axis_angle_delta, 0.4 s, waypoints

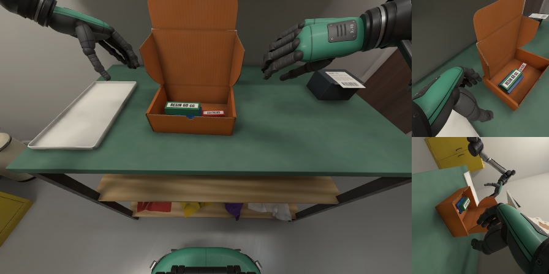R 542 -170 988, 54 31 -78, -17 95 26, 36, tips 15 21 124, 21 72 125, 4 72 125, -12 73 122, -28 75 109. L 589 225 983, -23 -35 -91, -88 47 4, 75, tips 15 -2 124, 21 -92 125, 3 -92 126, -13 -92 122, -27 -93 108. Base. Head 0 33. Camera 217 0 1145, 64 0 -77, 0 -100 0

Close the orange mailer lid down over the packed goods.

right position: 0.6 4.3 0.4; rotation: -0.12 -0.81 0.58 17.3; thumb: 0.0 0.0 -0.1; index: 0.0 0.0 0.0; middle: 0.0 -0.1 -0.1; ring: 0.0 0.0 0.0; little: 0.0 0.0 0.0
left position: 5.6 -3.2 2.6; rotation: -0.58 0.23 -0.78 16.7; gripper: 7.5; thumb: 0.0 0.0 0.0; index: 0.0 0.0 0.0; middle: 0.0 0.0 0.0; ring: 0.0 0.0 0.0; little: 0.0 0.1 0.0
base: 0.0 0.0 0.0
